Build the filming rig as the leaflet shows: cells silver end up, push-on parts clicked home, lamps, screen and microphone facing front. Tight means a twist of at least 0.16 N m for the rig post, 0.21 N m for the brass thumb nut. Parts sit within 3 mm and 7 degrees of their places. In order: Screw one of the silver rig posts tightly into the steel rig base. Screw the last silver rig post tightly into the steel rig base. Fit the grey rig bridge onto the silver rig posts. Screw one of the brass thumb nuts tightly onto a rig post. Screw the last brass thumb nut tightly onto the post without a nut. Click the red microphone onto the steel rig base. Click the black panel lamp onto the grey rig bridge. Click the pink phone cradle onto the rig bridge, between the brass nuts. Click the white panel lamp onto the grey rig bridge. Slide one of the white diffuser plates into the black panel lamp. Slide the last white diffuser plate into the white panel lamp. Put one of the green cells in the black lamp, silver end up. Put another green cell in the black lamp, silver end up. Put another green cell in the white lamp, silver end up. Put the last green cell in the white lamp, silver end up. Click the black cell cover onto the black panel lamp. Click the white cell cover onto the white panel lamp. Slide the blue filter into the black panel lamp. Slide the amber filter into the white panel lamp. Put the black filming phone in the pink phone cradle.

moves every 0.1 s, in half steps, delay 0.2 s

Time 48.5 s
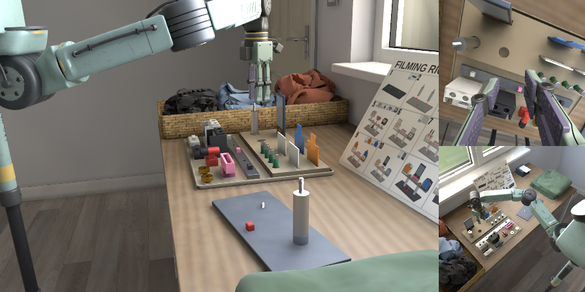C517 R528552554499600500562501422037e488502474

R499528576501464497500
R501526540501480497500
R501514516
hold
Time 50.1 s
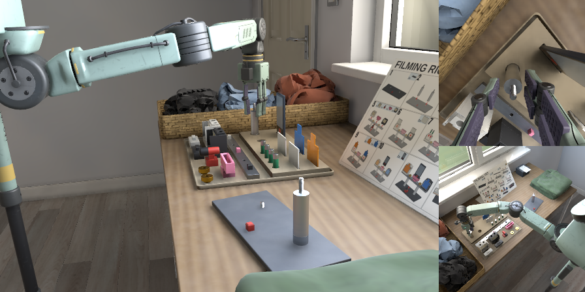C517 R527572571500600500582500442037e486513491

hold
R500500500500500500477
hold
hold
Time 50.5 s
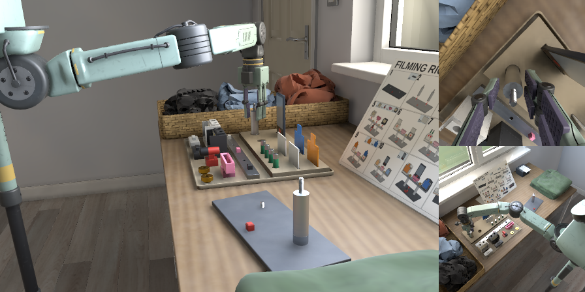C517 R527572571500600500582500442037e486514491

hold
hold
hold
hold
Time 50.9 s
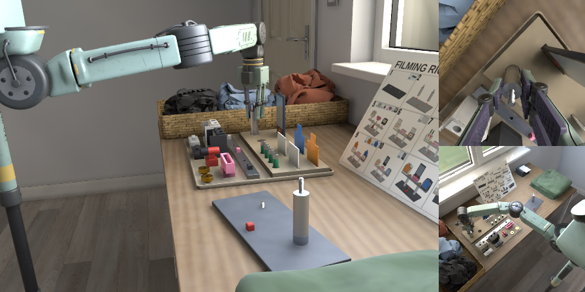C517 R527572571500600500582500442025e486514491

hold
hold
hold
R500492500
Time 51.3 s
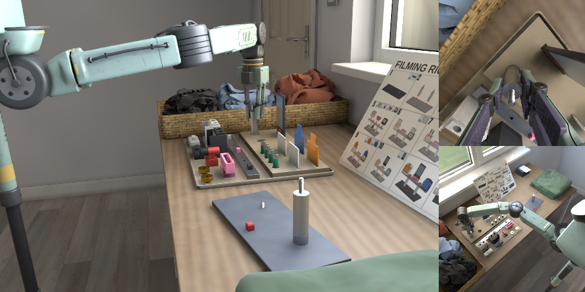C517 R527572571500600500582500442024e486514491

R500480500
R500466500
R501456494502498499500
R499450467502482499500
R497452432500464500500
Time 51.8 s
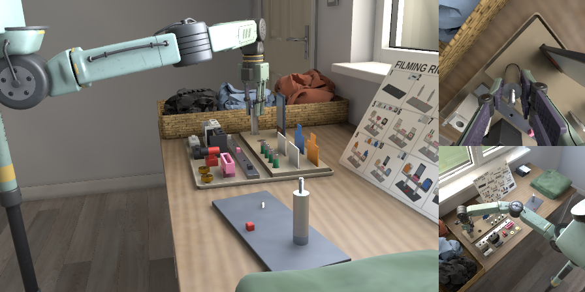C517 R527567571500600500582500443024e486510490

R497456400498448501500
R496464384499438503500
R495468375499432503500
R494472374498432501500
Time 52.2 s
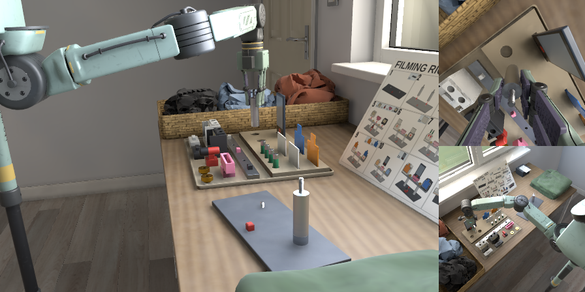C517 R527557555501600500595499469024e489505470

R494480374498432501500
R495488375499432503500
R495496375499432503500
R494500371498430501500
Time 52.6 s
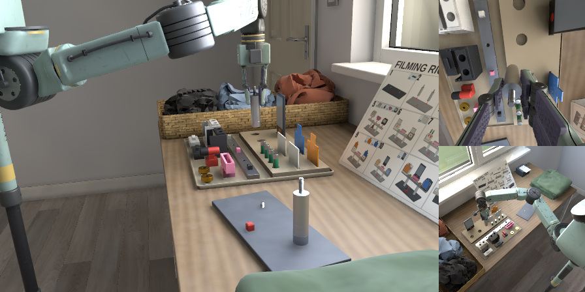C517 R525552526500600501597500524024e487504444

R495500372498432501500
R496502370498430501500
R495504372500430500500e449508404
R494510371500430500500e439494406
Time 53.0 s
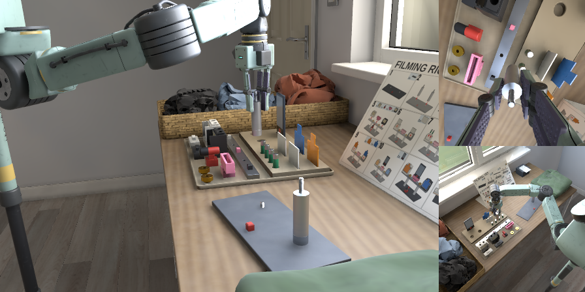C517 R525552499500600501573500568024e479507422

R494514374498432501500e436500413
R494518378498434501500e441520424
R494520378498432501500
R496520377500432500500
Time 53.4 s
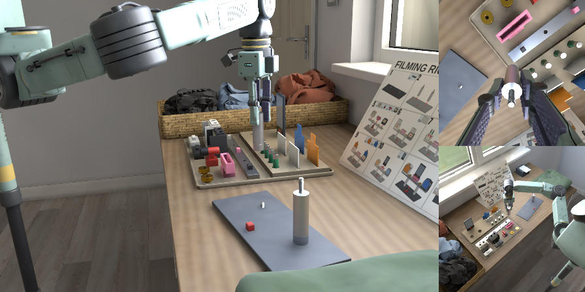C517 R523555475500600501536499593024e466509403

R496524380500434500500
R494532385500438500500
R495538414498452501500
R498538448497470499500
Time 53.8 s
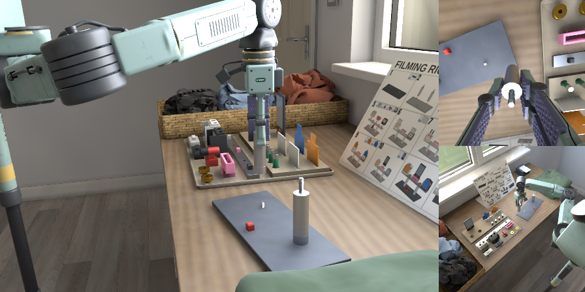C517 R522561446500600501482499598024e453516390

R500526478497486499500
R499508496
R500498500500500500500
R500498500
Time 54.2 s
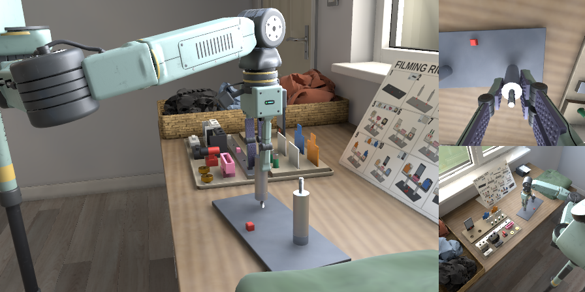C517 R522566439499600500469500595024e449519387

R500500500
R500502500
R502504499
R502506499
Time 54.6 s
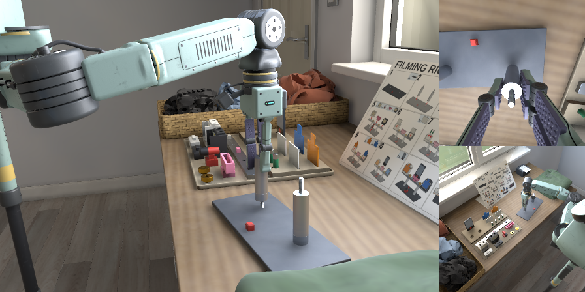C517 R522566439499600500469500595024e449519387

R500508500
R500508500
R500508500
R500510500
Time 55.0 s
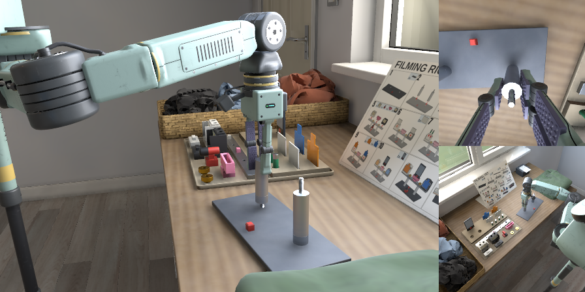C517 R522568438500600500469500595024e449520387

R500508500
hold
R500504500
hold
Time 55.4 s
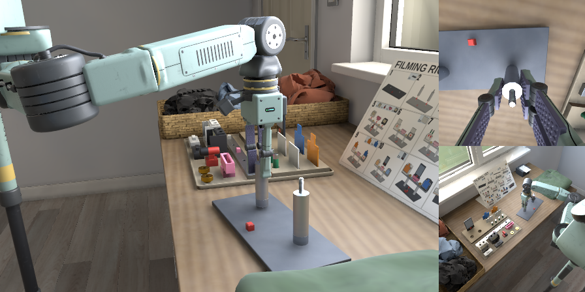C517 R522569439500600500469500595024e449521387

hold
R500504500500516500500
R500504500500538500500
R500504500500568500500
R500504500500590500500
R500504500500600500500
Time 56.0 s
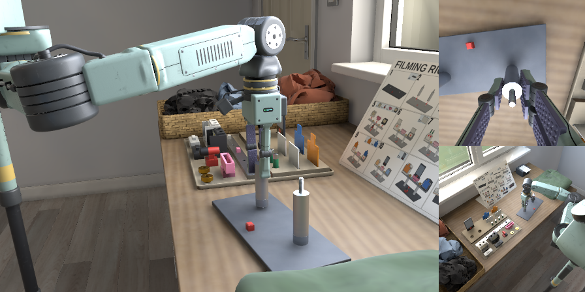C517 R522569439500600500496500600024e449520387

R500504500500604500500
R500504500500606500500e500500500
R500504500500606500500
R502504499500606500500
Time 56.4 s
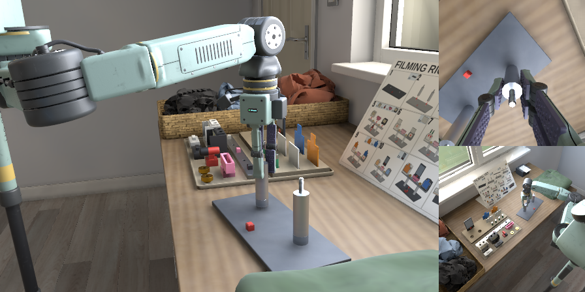C517 R522569439500600500565500576024e448519387

R502504499498604501500
R502504499498606501500
R502504499498604501500
R502504499500606500500
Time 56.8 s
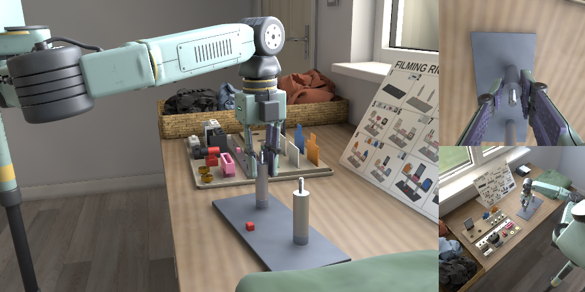C517 R522569439500600500598500519024e448517387

R502504499501606502500
R502504499501606502500e500500500
R502504499498606501500
R502504499498604501500
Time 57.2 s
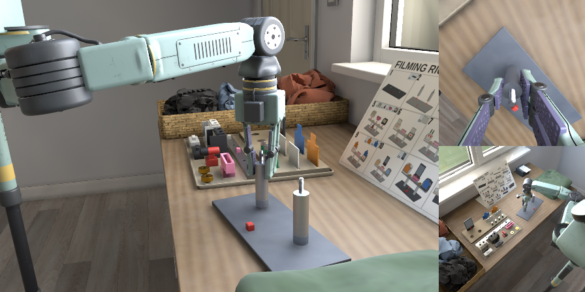C517 R522569439500600501583500444024e448515387

R502504499499606503500
R502504499500604500500
R502504499500604500500
R502504499500606500500
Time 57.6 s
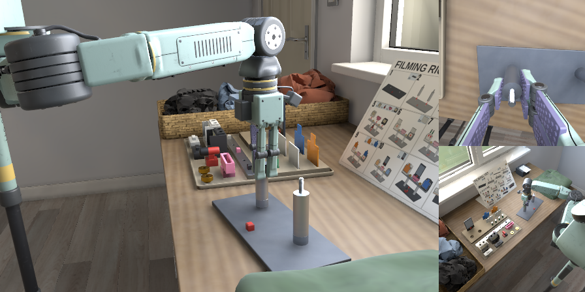C517 R522569439500600501512501401024e448513387

R501504497498606501500
R501504497498606501500
R501504497498606501500e498490501
R501504497499606503500
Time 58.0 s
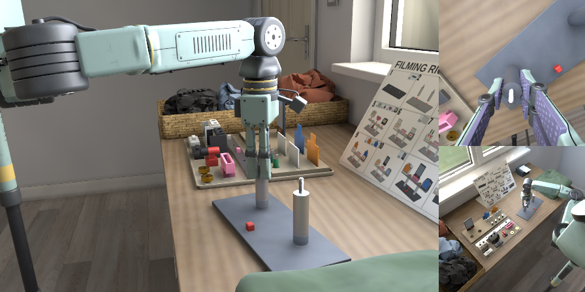C517 R522569439500600501448501415024e447509387

R501504497499604503500
R499504498498606501500
R499504498498606501500
R499504498499606503500
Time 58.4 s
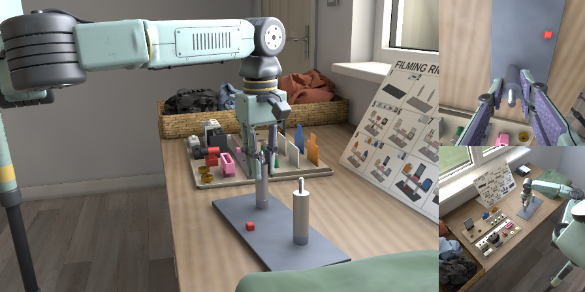C517 R522569439500600501401500485024e447506388

R499504498499598503500e499488503
R499504498499564503500
hold
hold
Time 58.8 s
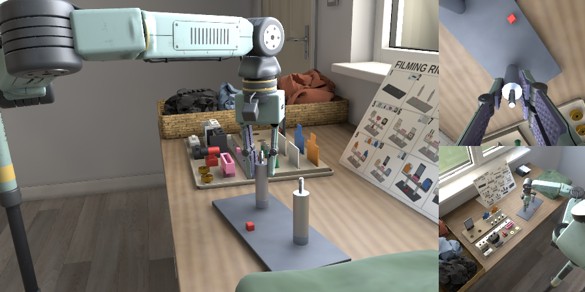C517 R522569439501600501411500546024e446503388

hold
R500500500500500500500
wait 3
R500502500499480503510
R500504500499454503509
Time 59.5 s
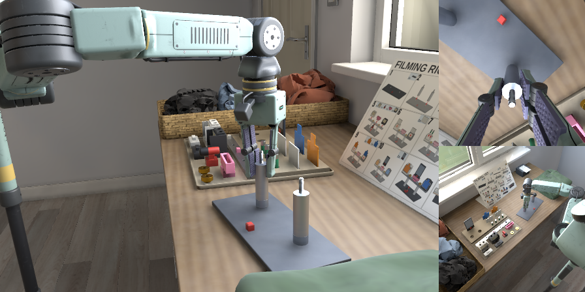C517 R522569439501600501413500549024e446503388

R500504500500424500500
R500500500502400499500
R500500500502390499500
R500500500500390500500
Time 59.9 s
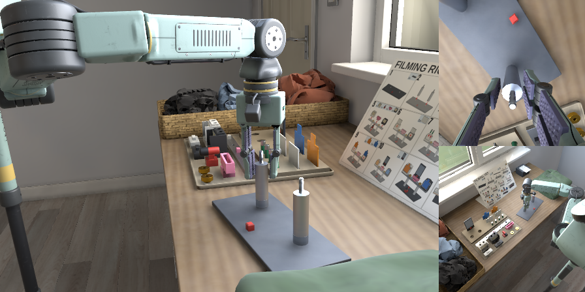C517 R522570439500600501400500498033e447506388

R500500500499390498500
R500500500499388498500
R500500500500388500500
R500500500500390500500e503522498
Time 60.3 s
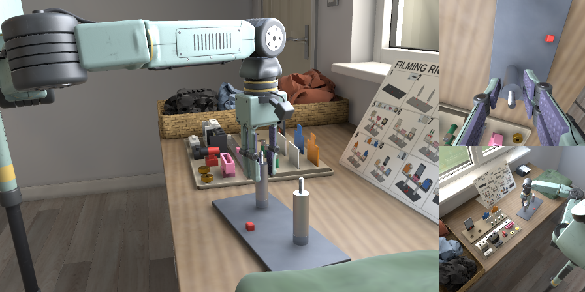C517 R522570438500600500433500426033e447509387

R500500500500388500500
R500500500500390500500
R500500500500390500500
R500500500502390499500
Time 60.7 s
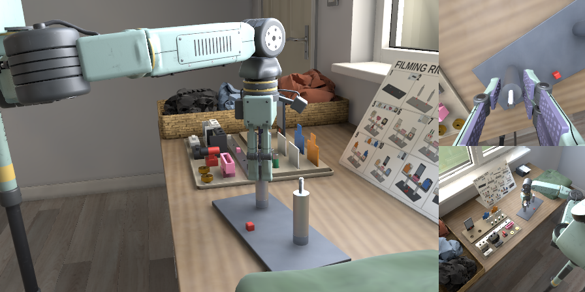C517 R522570438500600500509500400033e448513387

R500500500502388499500
R500500500500388500500
R500500500500388500500
R500500500500388500500
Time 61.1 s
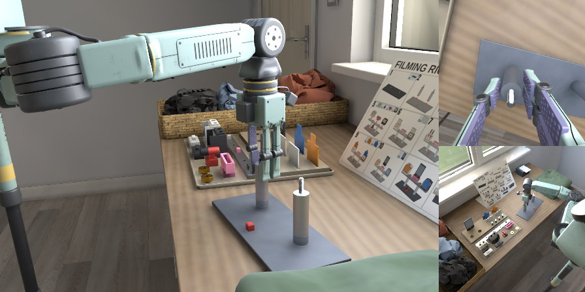C517 R522570438500600501572500430033e448515387

R500500500500390500500
R500500500500390500500
R500500500500388500500e503514501
R500500500500388500500
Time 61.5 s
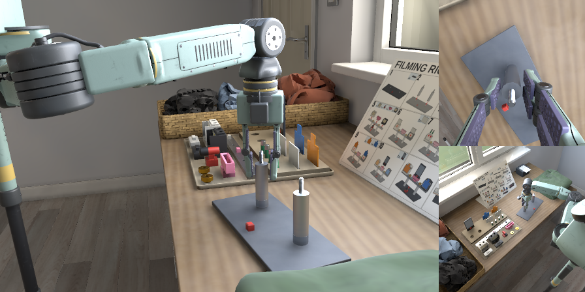C517 R522570439500600500600500506033e448517387

R500500500500390500500
R500500500502388499500
R500500500502390499500
R500500500499388498500
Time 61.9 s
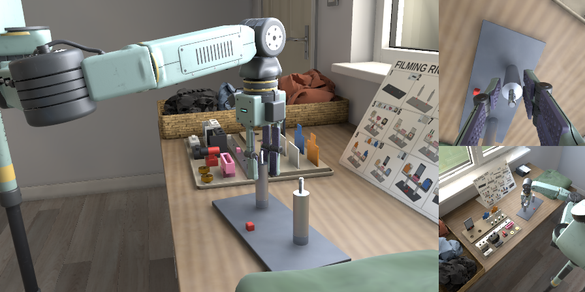C517 R522570439500600501555500583033e449519387

R500500500499390498500
R500500500500396500500
R500500500500436500500
R500500500500478500500
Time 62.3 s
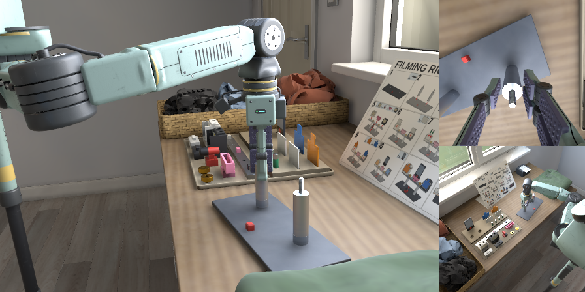C517 R522570439500600500486500599033e449521387

R500500500500496500500
hold
R500500500500504500481
R500500500500518500500
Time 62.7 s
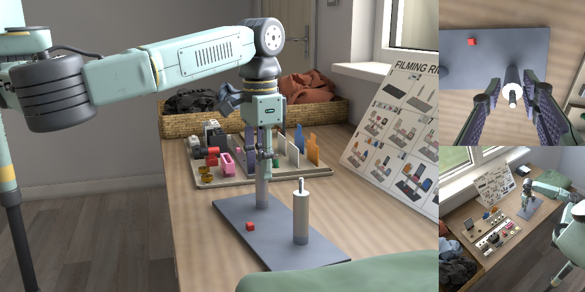C517 R522570438500600500467500594033e449521387

R500500500500536500500
R500500500500564500500e500500500
R500500500500590500500
R500500500500602500500
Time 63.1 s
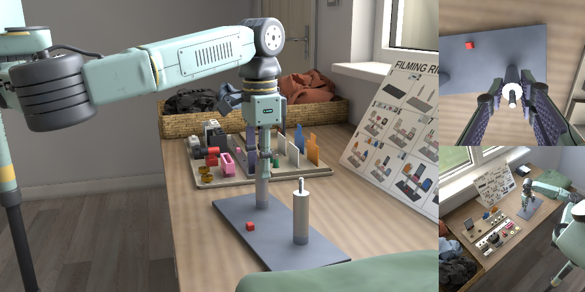C517 R522570439500600500486500599025e448520387

R502500499500606500500
R502500499500604500500
R502500499500604500500e500498500
R502500499498606501500
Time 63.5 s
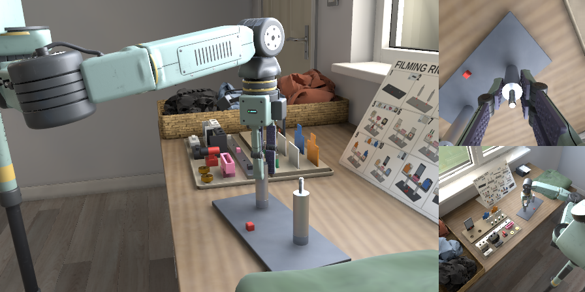C517 R522570439500600500557500582024e448519387

R502500499498604501500
R502500499500604500500
R502500499500604500500
R502500499500604500500
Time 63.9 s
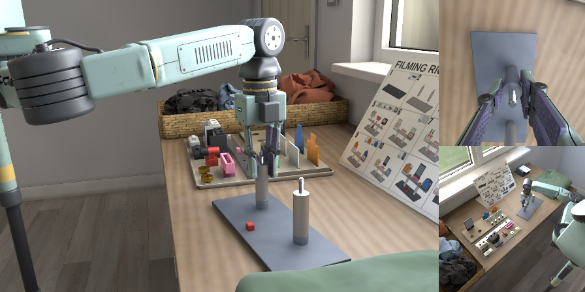C517 R522570439500600500598500519024e448518387

R502500499500604500500
R502500499501602502500
R502500499501602502500e500498500
R502500499499602503500
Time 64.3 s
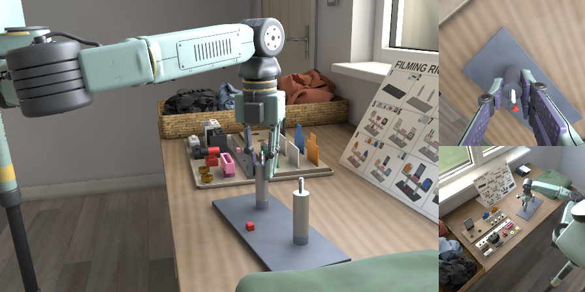C517 R522570439500600500577500436024e448515387

R502500499499602503500
R502500499500606500500
R501500497500606500500
R501500497500604500500
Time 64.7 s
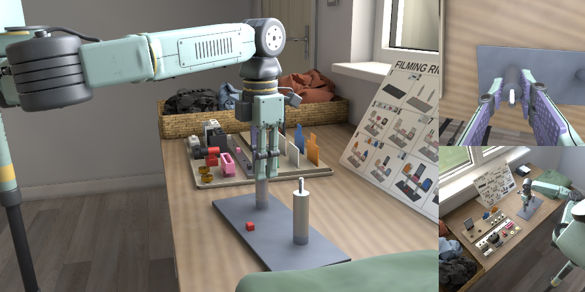C517 R522570439499600500512500401024e448513387

R502500499500604500500
R502500499500604500500
R501500497500602500500
R501500497500606500500e498490501
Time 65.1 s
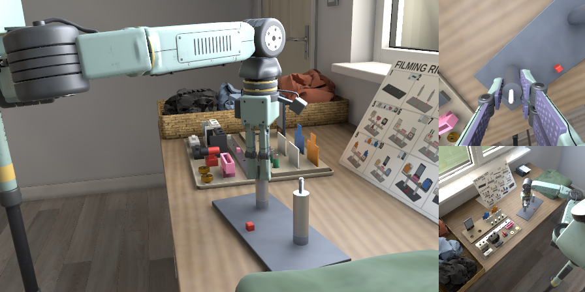C517 R522570439500600501439500420024e447510387

R501500497498604501500
R500500500498604501500
R499500498500606500500
R499500498501602502500
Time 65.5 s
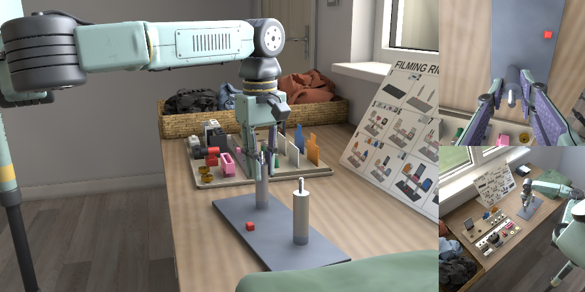C517 R522570439500600500401500487024e447507388

R499500498499596503500
R500500500498562501500
R500500500498522501500
hold
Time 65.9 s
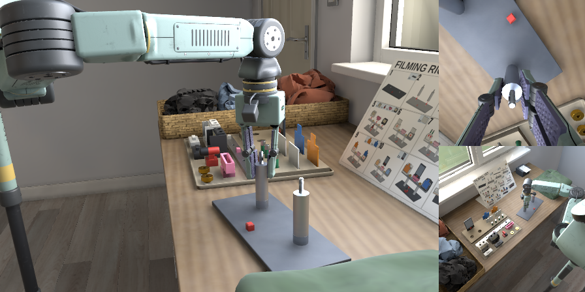C517 R522570439500600501411500546024e447503389

R499500498500500500500
hold
R500500500500496500510
R500500500500478500509
R500500500500454500500e503516498
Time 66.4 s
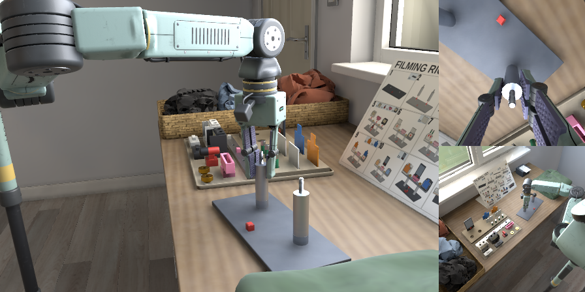C517 R522570439500600500413500549024e447503389

R500500500500424500500
R500500500500400500500
R500500500500392500500
R500500500500388500500
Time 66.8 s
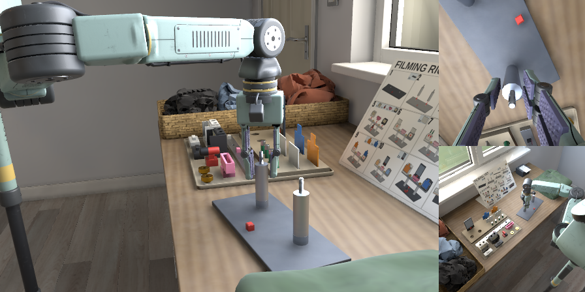C517 R522570438500600500400500500033e447506388

R500500500500390500500
R500500500500388500500
R500500500500388500500
R500500500500390500500e503524498
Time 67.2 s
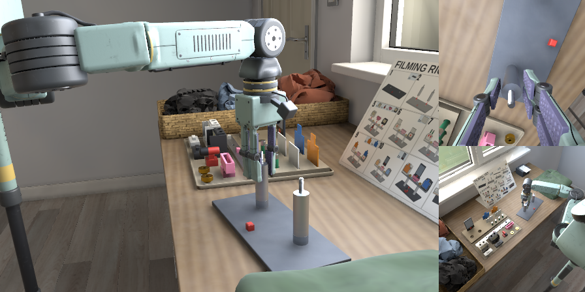C517 R522570438500600500441500419033e447510387

R500500500502390499500
R500500500502390499500
R500500500500390500500
R500500500500390500500
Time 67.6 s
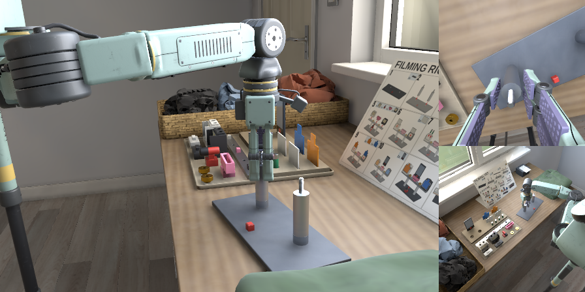C517 R522570438500600501510501400033e448514387

R500500500500390500500
R500500500500390500500
R501500502500390500500
R500500500500390500500
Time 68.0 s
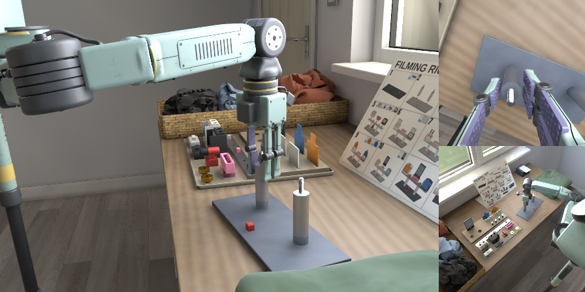C517 R522570438499600500579501439033e448516387

R500500500502388499500
R500500500502388499500
R500500500500388500500
R500500500499388498500
